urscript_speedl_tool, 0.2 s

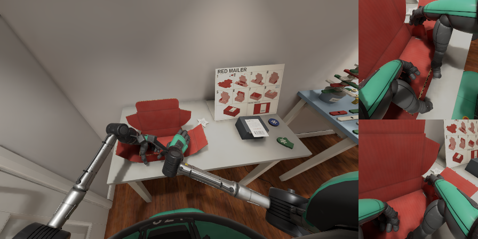R -42 548 330, -38 85 37, 60 -8 79, 96, tips 15 -37 106, 21 130 107, 4 130 108, -12 132 104, -31 125 83. L -129 578 284, 12 91 -39, -55 -26 -79, 68, tips 20 -2 124, 21 -87 126, 4 -83 124, -12 -80 120, -27 -85 109. Base. Head -8 46. Camera 607, 0 75 66, 100 -1 0

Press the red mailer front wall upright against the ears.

speedl(in_tool([0.001, 0.000, 0.004, -0.05, 0.00, -0.01]), a=5) # right
rq_move(0) # right
set_thumb([0.000, 0.000, 0.000]) # right
set_index([0.000, 0.000, 0.000]) # right
set_middle([0.000, 0.000, 0.000]) # right
set_ring([-0.005, -0.003, -0.001]) # right
set_little([0.000, 0.000, 0.000]) # right
speedl(in_tool([0.000, 0.000, 0.000, 0.00, 0.00, 0.00]), a=5) # left
rq_move(75) # left
set_thumb([0.000, 0.000, 0.000]) # left
set_index([0.000, 0.000, 0.000]) # left
set_middle([0.000, 0.000, 0.000]) # left
set_ring([0.000, 0.000, 0.000]) # left
set_little([0.000, 0.000, 0.000]) # left
set_base([0.000, 0.000, 0.00])
set_head([0.00, 0.00])
